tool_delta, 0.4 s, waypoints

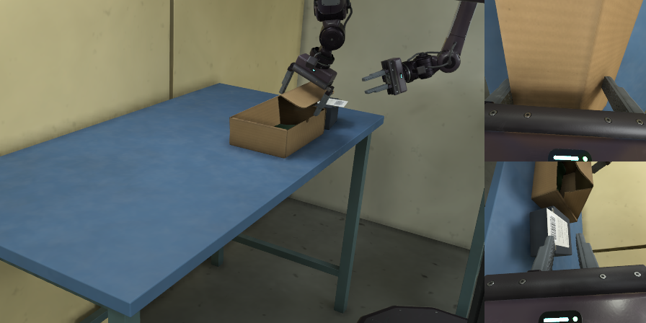R 422 428 1792, -91 27 -32, -32 -94 12, 30. L 188 434 1592, -31 93 19, -80 -37 47, 110. Base. Camera 560, 2 37 93, 100 -5 0

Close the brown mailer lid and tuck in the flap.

R498500501500500500500 L502507514514500500499 B500500500
